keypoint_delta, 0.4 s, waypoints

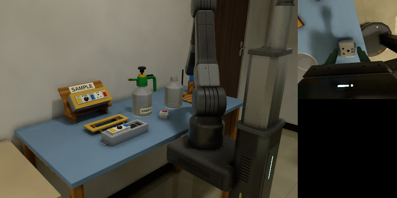R 300 506 1358, 0 100 -1, 45 -1 -89, 62. Base. Camera 548, 0 32 95, 100 -1 0

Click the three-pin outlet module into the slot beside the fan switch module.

R500500500512500476488500524
